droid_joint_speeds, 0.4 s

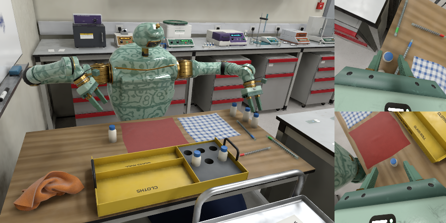R joints 117 90 -73 134 -85 91 -48, 396 -260 985, 19 54 -82, 94 -35 -1, 71. L joints 127 107 -98 119 -127 83 0, 467 536 908, 56 10 -82, 19 -98 1, 44. Torso joints 167. Base. Camera 1433 -330 1462, -84 31 -44, 32 95 5

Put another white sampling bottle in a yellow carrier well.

[0.00, 0.00, 0.00, 0.00, 0.00, 0.00, 0.00, 0.35, -0.07, -0.02, -0.15, -0.05, 0.00, -0.24, 0.10, 0.64, 0.000, 0.000, 0.000, 0.000]
